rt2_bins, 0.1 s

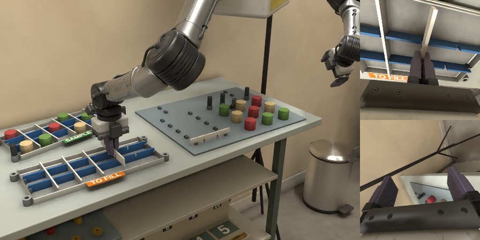R -250 -230 159, 37 -62 -69, -49 50 -71, 94. L 268 454 50, 0 0 -100, -52 -86 0, 3. Base. Camera -386 1356 644, 39 -82 -42, -90 -43 0

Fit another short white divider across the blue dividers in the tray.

0 128 128 128 128 128 128 0 128 128 126 128 128 128 255 128 128 128
